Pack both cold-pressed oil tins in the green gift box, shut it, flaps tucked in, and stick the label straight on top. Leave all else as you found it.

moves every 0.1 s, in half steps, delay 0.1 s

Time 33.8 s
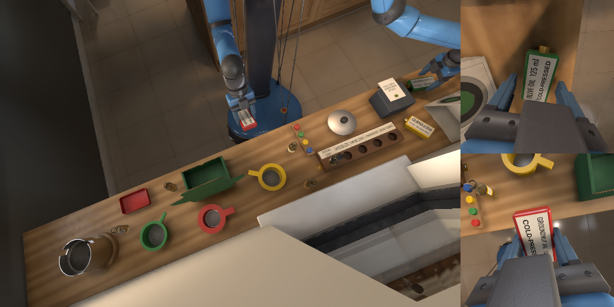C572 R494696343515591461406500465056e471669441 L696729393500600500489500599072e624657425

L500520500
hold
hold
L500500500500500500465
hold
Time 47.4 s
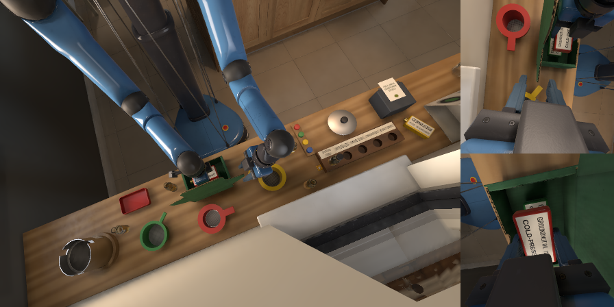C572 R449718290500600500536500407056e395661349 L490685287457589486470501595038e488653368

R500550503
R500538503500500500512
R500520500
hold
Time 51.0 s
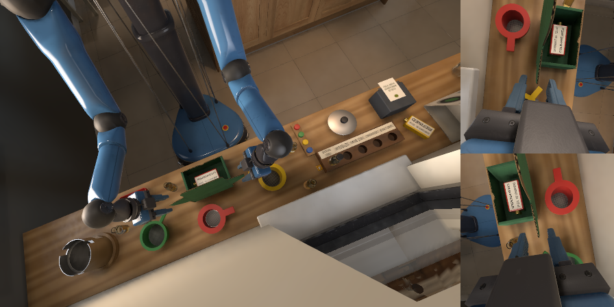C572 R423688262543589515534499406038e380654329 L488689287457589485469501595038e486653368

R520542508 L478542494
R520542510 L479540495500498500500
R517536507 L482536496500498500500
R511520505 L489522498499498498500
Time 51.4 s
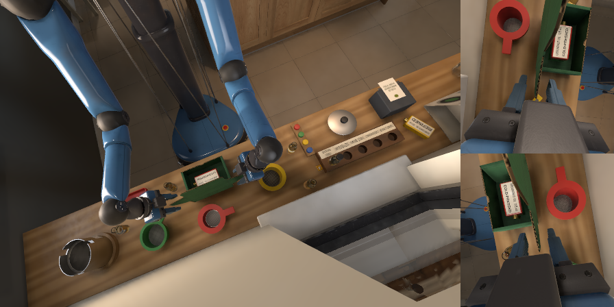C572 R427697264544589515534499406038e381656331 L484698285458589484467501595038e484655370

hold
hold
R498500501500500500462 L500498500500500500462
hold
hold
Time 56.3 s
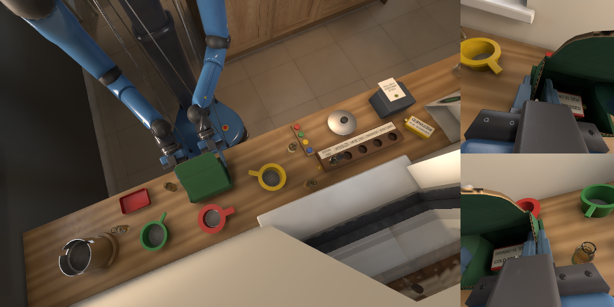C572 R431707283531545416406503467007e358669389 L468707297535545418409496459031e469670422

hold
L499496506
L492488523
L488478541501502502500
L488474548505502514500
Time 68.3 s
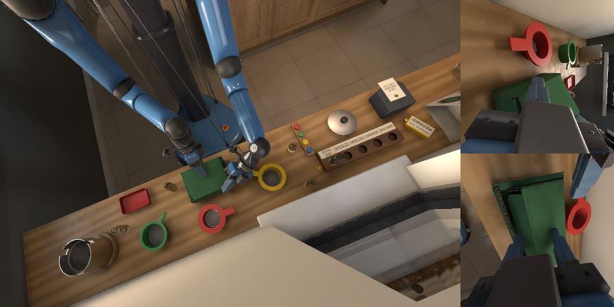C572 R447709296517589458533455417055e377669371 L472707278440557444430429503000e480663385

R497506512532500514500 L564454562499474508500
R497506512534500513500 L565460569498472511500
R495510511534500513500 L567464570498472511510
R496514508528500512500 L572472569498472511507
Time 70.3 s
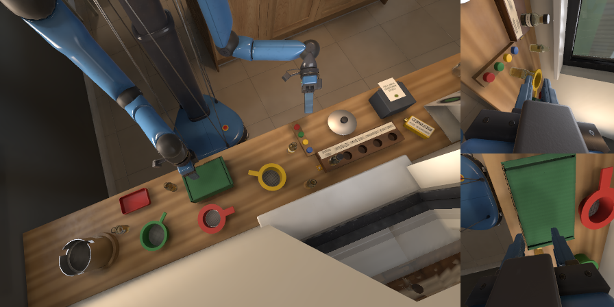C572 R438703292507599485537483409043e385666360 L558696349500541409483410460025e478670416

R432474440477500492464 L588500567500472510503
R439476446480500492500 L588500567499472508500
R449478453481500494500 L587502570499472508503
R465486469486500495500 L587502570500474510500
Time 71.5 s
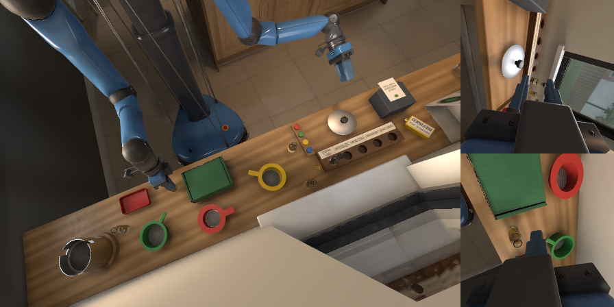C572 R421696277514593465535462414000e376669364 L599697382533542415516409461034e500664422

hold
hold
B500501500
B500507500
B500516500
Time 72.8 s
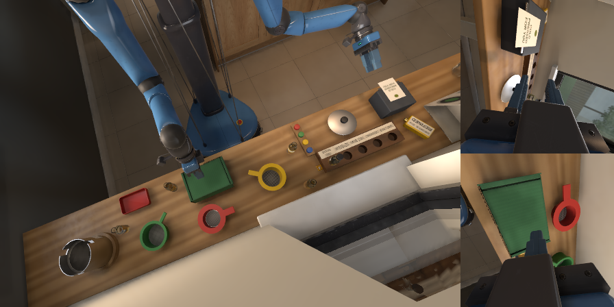C572 R453696289514593465534463414000e410669376 L631697393533542415516409462034e535664434

B501534500
B500525500
B500515500
hold
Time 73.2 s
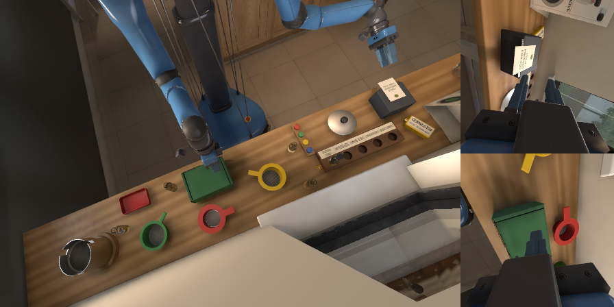C572 R465696293513593465535463414000e420668380 L644697398533542415516409462034e544664438

hold
hold
hold
hold
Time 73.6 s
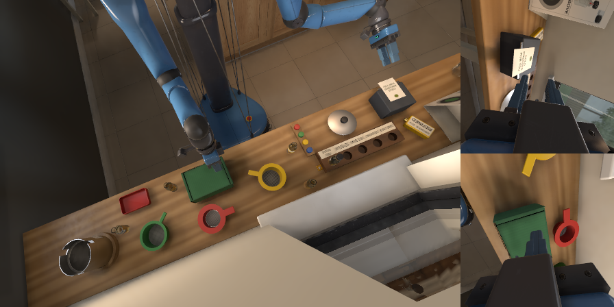C572 R465696293514593465534463414000e421668380 L643696398533542415515409461034e545664438

hold
hold
hold
hold
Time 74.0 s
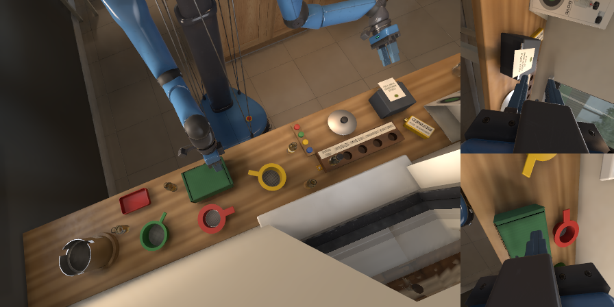C572 R466696294514593465534463414000e421669380 L644697398533542415516409462034e546664438

L499526498499502498500
L500556497496504498500
L504570495494504499500
L505570489496504498500
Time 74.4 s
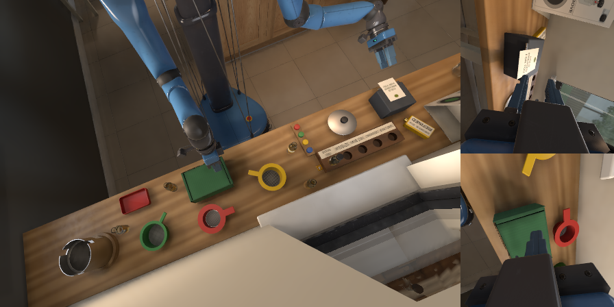C572 R466696294514593465534463414000e421669380 L644704397532539414514408463034e549663439

L508550477498504497500
L511524465
L511508460500500500500
L510500463
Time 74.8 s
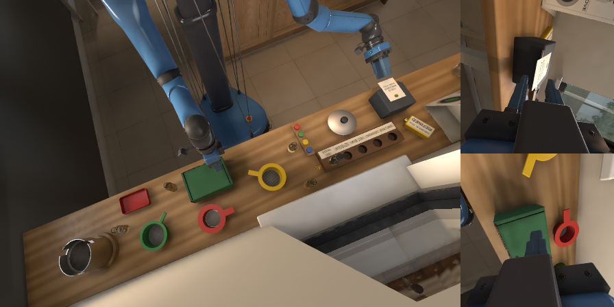C572 R466696294514593465534463414000e421669380 L646714392530537412512407465034e556660437

L508500480
L503500493
hold
L501498502500500500466
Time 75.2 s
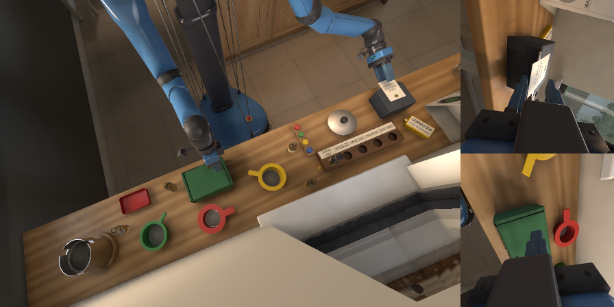C572 R466696294514593465534463414000e421669380 L647714387530537412512407465034e557659436

hold
hold
hold
hold
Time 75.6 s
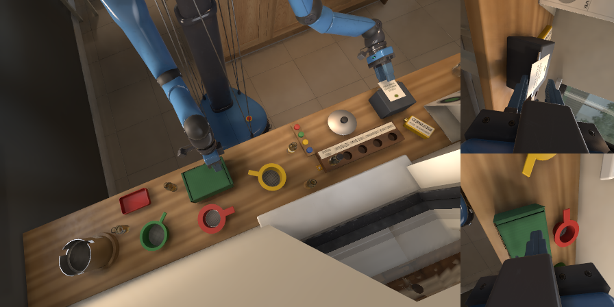C572 R466696294514593465534463414000e421669380 L648714388530537412512407465030e557659436

hold
hold
hold
hold
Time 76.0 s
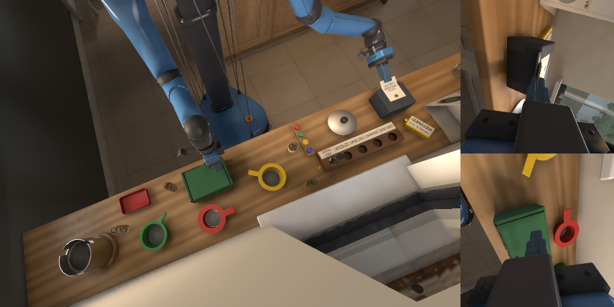C572 R466696294514593465534463414000e421669380 L648714388530537412512407465000e557659436

hold
L500488500
L498472501
L497450507
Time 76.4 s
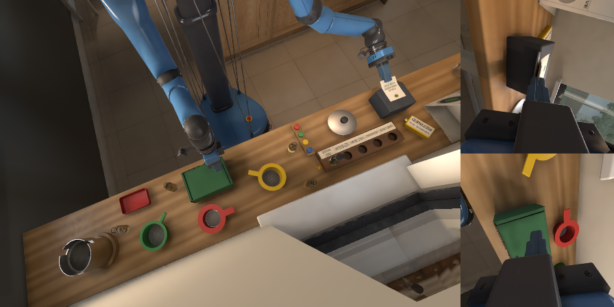C572 R466696294514593465534463414000e421669380 L648713388530537412512407465000e556659436

L491434509
L476428498
L456436483
L435460458500500500500
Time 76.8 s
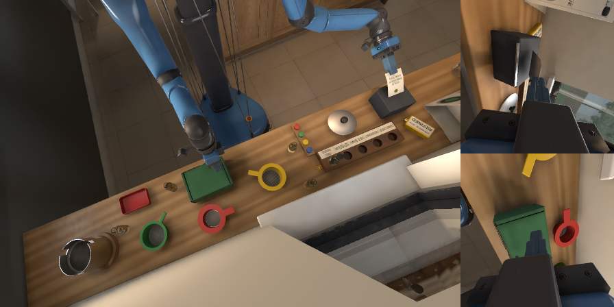C572 R466696294514593465534463414000e421668380 L645700388531538413512407464000e549663436

L422484436500498500500
L416496428
L416496428
L418498431
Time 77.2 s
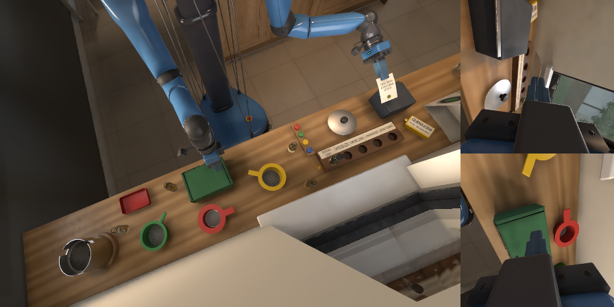C572 R466696294514593465534463414000e421669380 L629694376532538413513408464000e531669433

L418498431497500500500
L417498432
L414498432500498500500
L412498435500498500500
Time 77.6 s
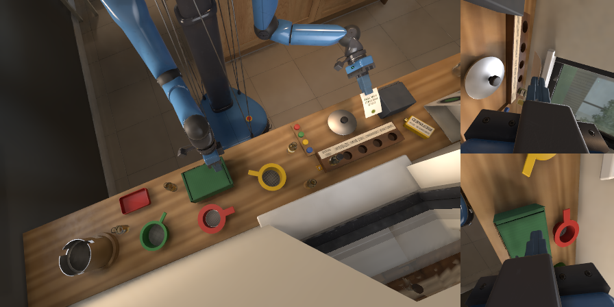C572 R466696294514593465534463414000e421668380 L609694359532538413513407464000e512670435

L411496438
L409498442
L407498446
L405498450
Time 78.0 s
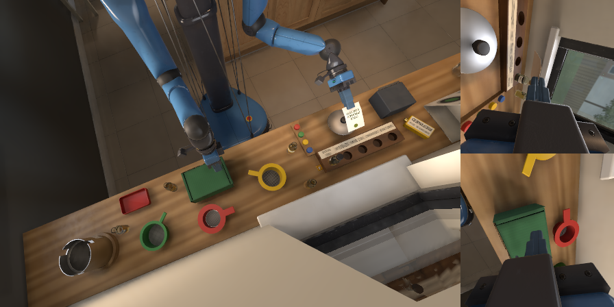C572 R466696294514593465534463414000e421669380 L589694345533538414513407464000e503669442

L403498451498498501500
L401498455
L399500459500500500500
L401500465
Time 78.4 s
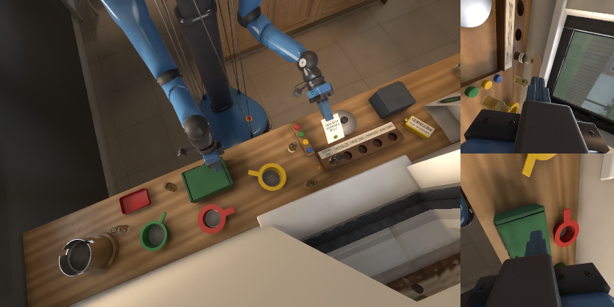C572 R466696294514593465534463414000e421668380 L568693335534538414514407465000e502668452

L403498469
L404498473
L404500476
L402500477
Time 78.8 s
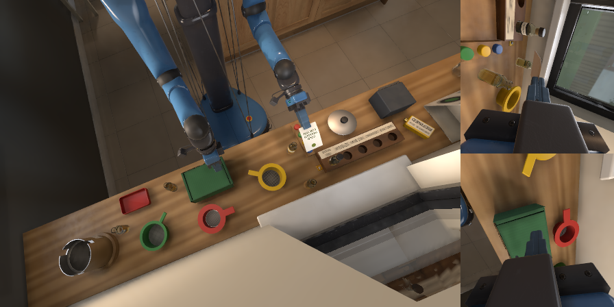C572 R466696294514593465534463414000e421669380 L546693329534538414513407465000e509667457

L399498479
L394498480
L393498481
L394498480500498500500
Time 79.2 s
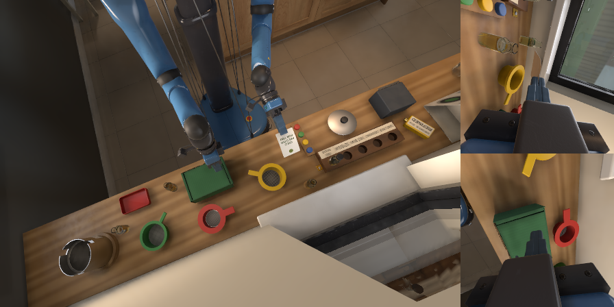C572 R466696294514593465534463414000e421669380 L526693325534538414514407465000e516668454

L394500480
L400500481
L409500484
L439500490
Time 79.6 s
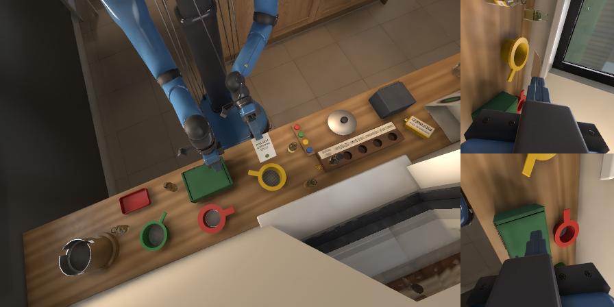C572 R466696294514593465534463414000e421669380 L501693320535537414514407465000e516670440

L475500496
hold
hold
hold
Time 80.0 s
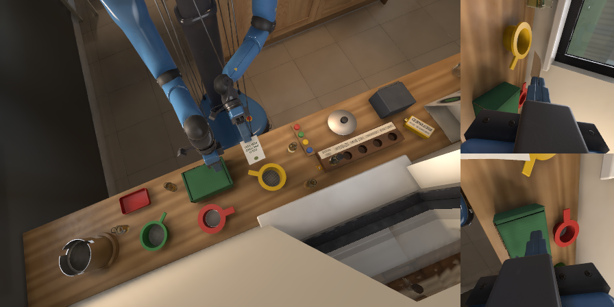C572 R466696294514593465534463414000e421669380 L495693319535538414514407465000e515670438

hold
L499500498
L500502497
hold
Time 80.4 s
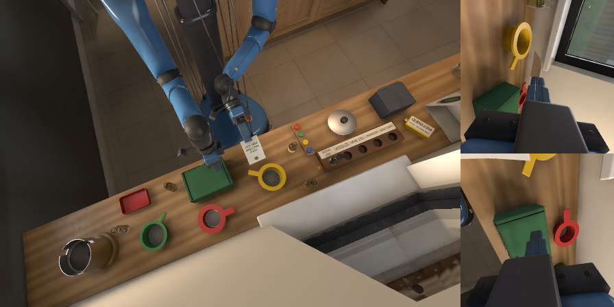C572 R466696294514593465534463414000e421669380 L495693319535538414514407465000e515670438

hold
hold
B500497500
B500489500
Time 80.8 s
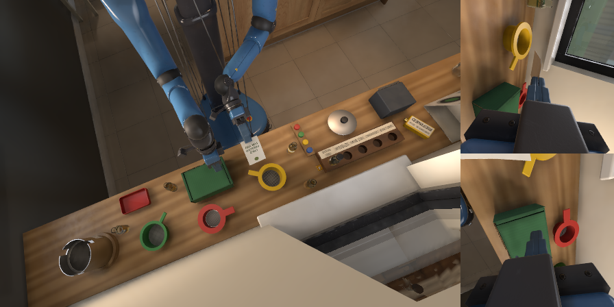C572 R466696294514593465534463414000e421669380 L495693319535538414514407465000e515670438

B500477500
B499467500
B499459500
B499453500
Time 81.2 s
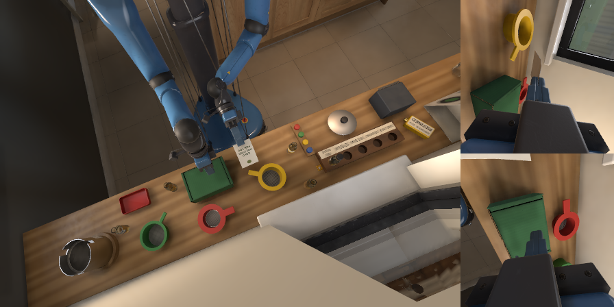C572 R453696289514593465534463414000e409669375 L483693314535538414514407465000e503670433

B499449500
B499450500
B499453500
B499458500
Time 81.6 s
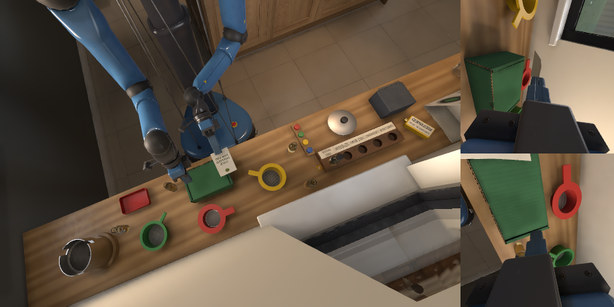C572 R434696282514593465534462414000e393669370 L464693307535538414514407465000e487670428

B499466500
B499476500
B499486500
hold
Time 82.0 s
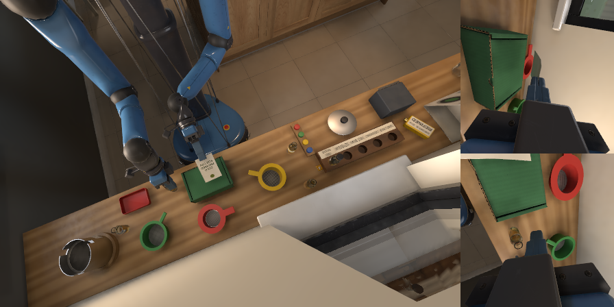C572 R421696278514593465534463414000e377669364 L450693302535538414513407465000e471670422

hold
hold
hold
hold
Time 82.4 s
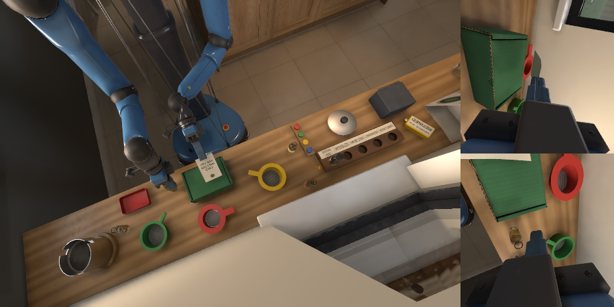C572 R422696278514593465535463414000e377669364 L452693303535538414514407465000e471670422

hold
hold
hold
hold
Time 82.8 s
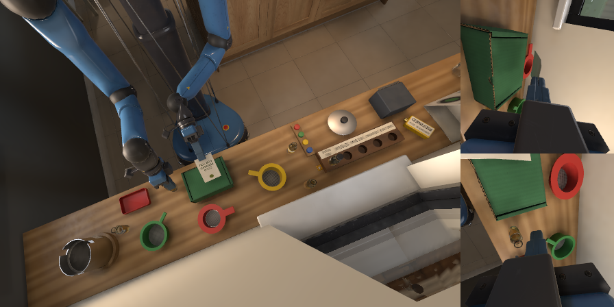C572 R421696278514593465534463414000e377669364 L451693303535538414514407465000e471670422

R529504499504500502500 L493510473
R558510498507500503500 L483522448
R579516493510500503500 L482536454501502502500
R589520493514500505500 L487548475504502502500
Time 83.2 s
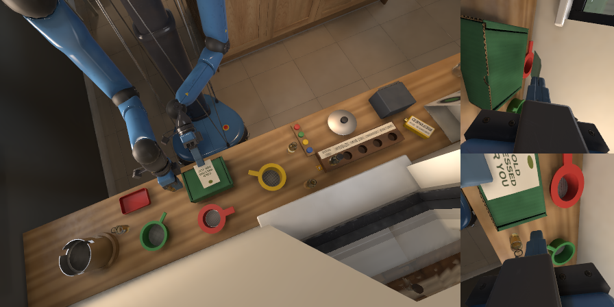C572 R432698277512594470535467412000e383667359 L448698295535538414514407465000e467670415

R592526501515500507500 L492548496504500502500
R585534508514500505500 L494544509504500502500
R568542513514500505500 L495542514504500502500
R548544515514500505500 L495540511504500502500
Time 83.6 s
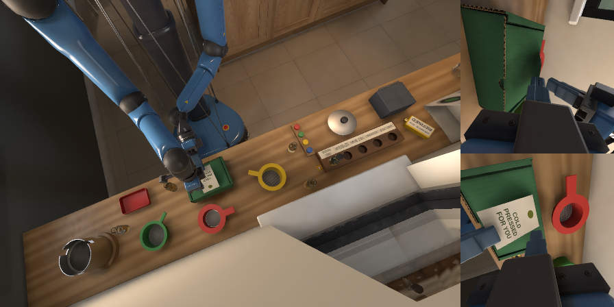C572 R449705278508597479536477409000e392662351 L447707295534541415515409462000e466670414

R524528510 L496526505
hold
R498500501 L498500501
hold
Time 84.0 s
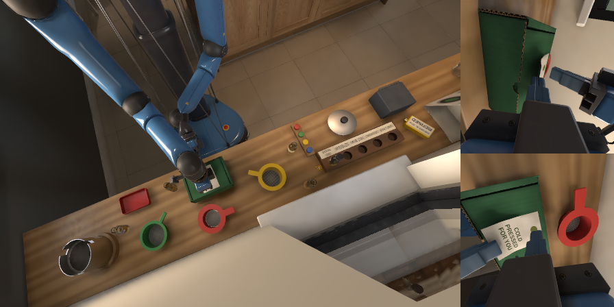C572 R453710279506598483536482408000e397660349 L447711296534542416516409461000e466670413

hold
hold
L498498501
R499500498
hold
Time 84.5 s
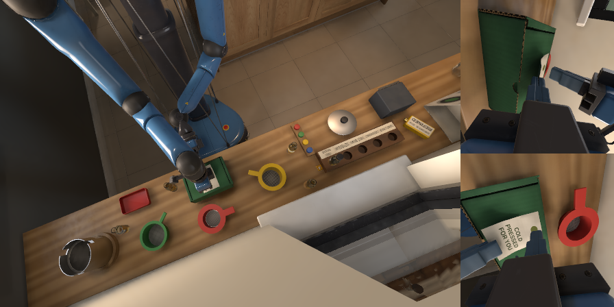C572 R453710279506598483536482409000e397660349 L447711296534542416516409461000e466670413

hold
hold
R498510501502500499500
R497522502
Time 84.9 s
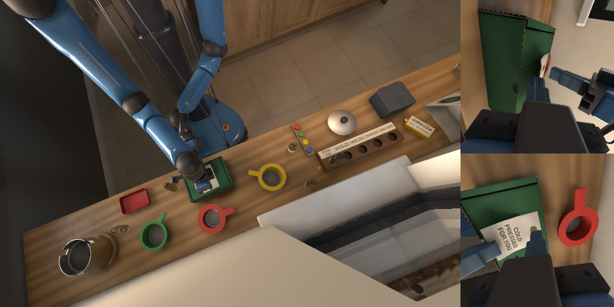C572 R453710279506598483536482409000e397660348 L447711296534542416516409461000e466670413

R496526501
R497524500
R500514500
hold
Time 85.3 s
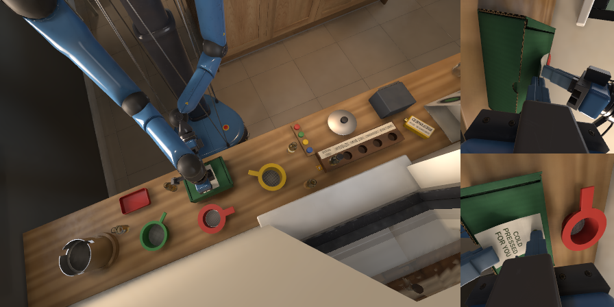C572 R453715279507599484536483408000e396660349 L447711296534542416516409461000e466670413

L498500501
hold
hold
hold
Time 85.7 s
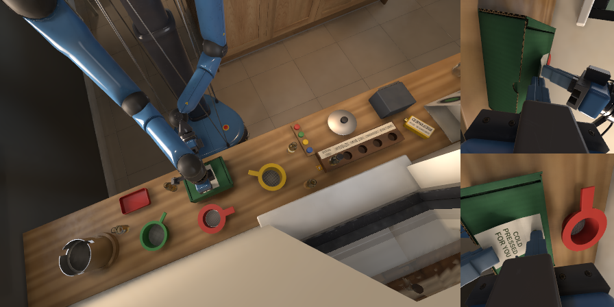C572 R453715279507599484536483408000e396660349 L447711296534542416516409461000e466670413

L498498501500502500512
hold
hold
hold
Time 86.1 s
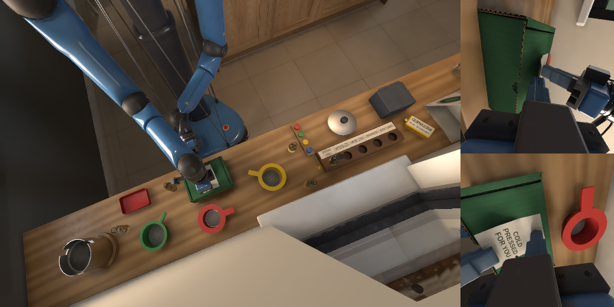C572 R453715279507599484536483408000e396660349 L447711296534542416516409461008e466670414

R500504500
hold
L494500512
R500506500 L486500535
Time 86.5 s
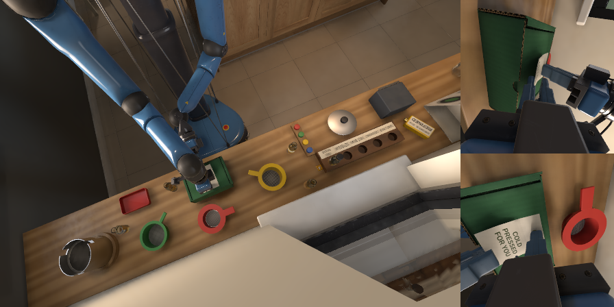C572 R453715279507598484536483408000e396660349 L446711298533542416515409461012e466670414

R500508500 L497496554500504500527
L531490564497508500500
L561484564496510501540
L579482562494512499540
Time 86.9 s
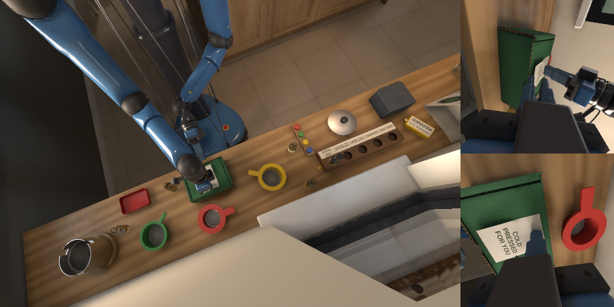C572 R453715279507598484536482408000e396660349 L449709309530541414514409461019e472670423

R498500501 L579484554496514498540
R500486503 L568486547496512498540
R493480515 L546488533496508498539
R485486538 L521494515
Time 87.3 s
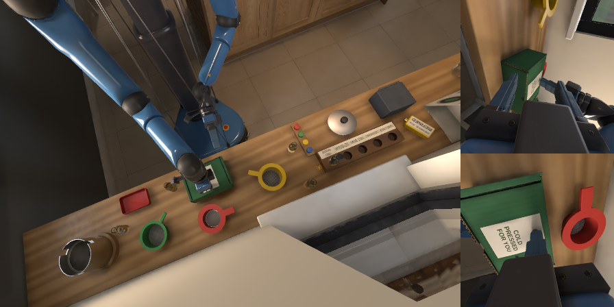C572 R453713280507598484536483408000e396660349 L465706321522539410510408463077e480666444

R482504543
R489518525
R497522507 L500500500
R502514499
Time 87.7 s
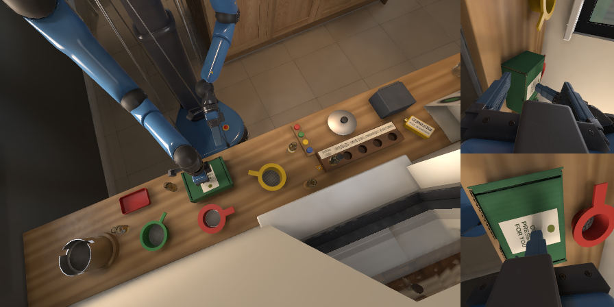C572 R450715287507598484536483408000e392663355 L466705322521538410509407463094e479665448

R502506499
hold
R500500500
R501486502
R494480516
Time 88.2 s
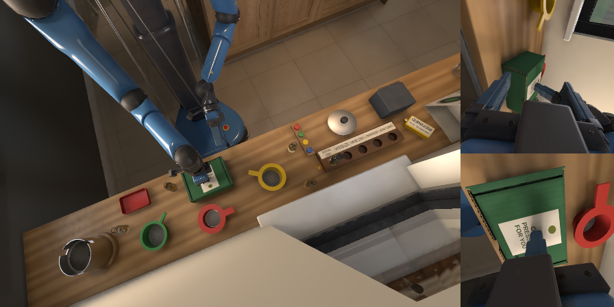C572 R450715287506599484536483408000e392664355 L466706322522538410509407463094e479665448

R483486542
R481504548
R488518528
R496520508
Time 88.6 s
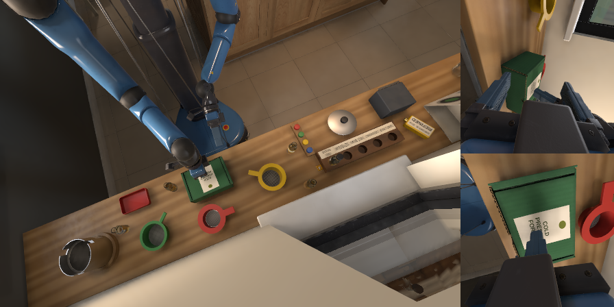C572 R447714294507598484536482408000e387666361 L466706322522538410509407463094e479665448

R500514500
hold
R502506499
hold
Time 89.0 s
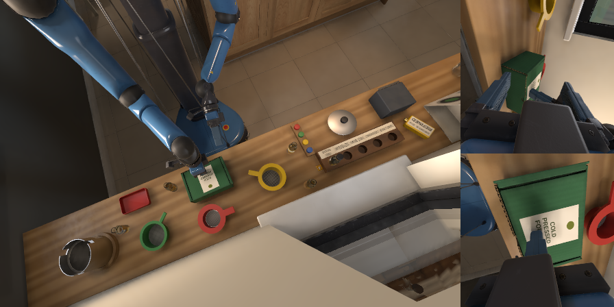C572 R447716295507598484536483408000e387666361 L466706322522538410509407463094e479665448

hold
hold
hold
L502500496
hold
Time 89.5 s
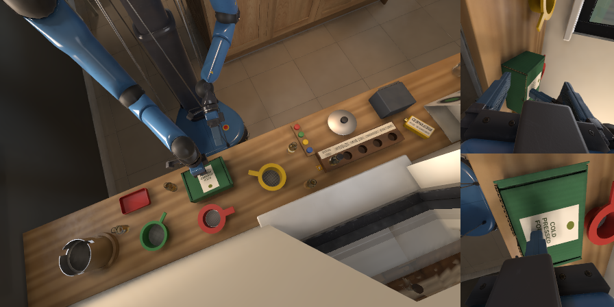C572 R447716295506598484536483408000e387666361 L466706322521538410509407463094e479665448

hold
hold
R497474500
R491444501499498498531
R464432504490498497500
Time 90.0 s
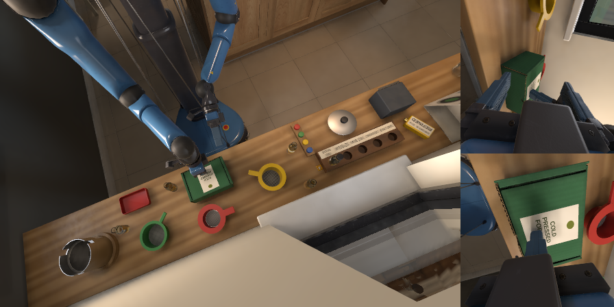C572 R446712295507598484536483408000e387666361 L466706321522538410509407463094e479665448

R431440510484500494540
R409452514479502491540
R403460513476500490540
R409466511477500492540
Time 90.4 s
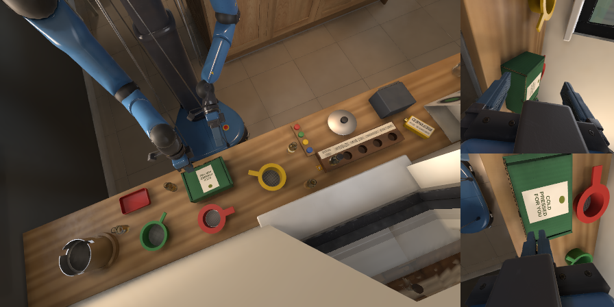C572 R431700297512595471535469412022e374670374 L466706321521538410509407463094e479665448

R427472508481500494540
R459484505490500497540
R486496501497502500536
hold
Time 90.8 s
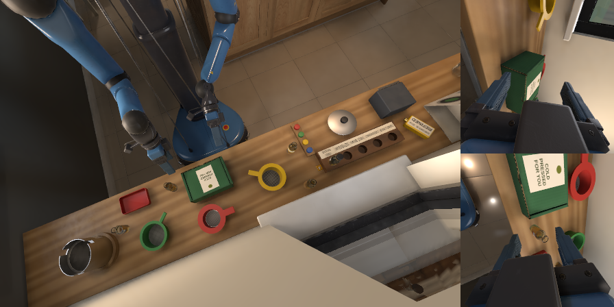C572 R418694299516591461534458416080e367670383 L466705321522538410509407463094e479665448

hold
L500500500
hold
hold
